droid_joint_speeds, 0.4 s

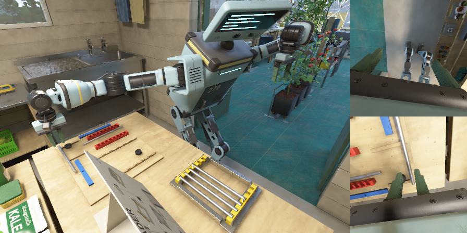R joints -50 58 94 41 76 -95 -89, -60 -859 89, -1 0 -100, 13 -99 0, 26. L joints 148 46 -87 127 -59 97 -97, 352 175 275, 0 0 -100, 0 -100 0, 110. Torso joints 376. Base. Camera 782 -807 597, -70 50 -51, 59 81 -2

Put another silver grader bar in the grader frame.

[0.03, 0.01, -0.03, -0.03, 0.00, 0.02, -0.01, 0.77, 0.00, 0.00, 0.00, 0.00, 0.00, 0.00, 0.00, 0.00, 0.000, 0.000, 0.000, 0.000]
